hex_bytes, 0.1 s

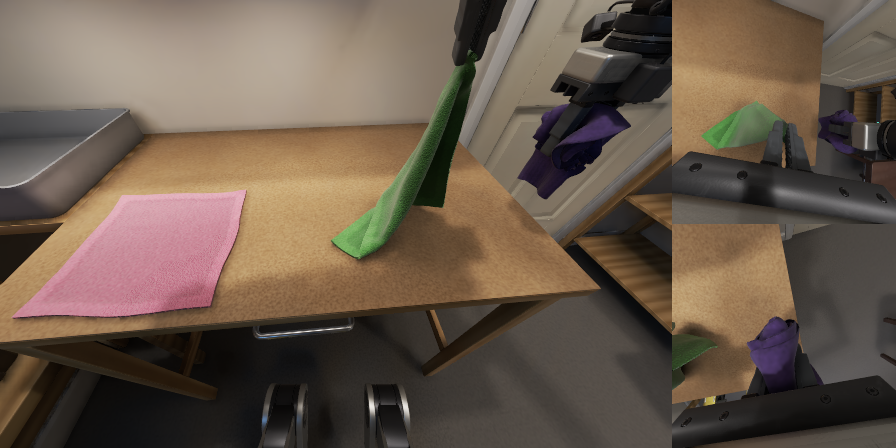R 351 173 326, 1 100 0, 100 -1 9, 23. L 149 49 315, 24 89 40, 97 -24 -6, 6. Base. Head 0 47. Camera 423, 0 73 68, 100 0 0

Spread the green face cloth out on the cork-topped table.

800800800800800800D1E8A082A7647C58497FFEE7800800800800800
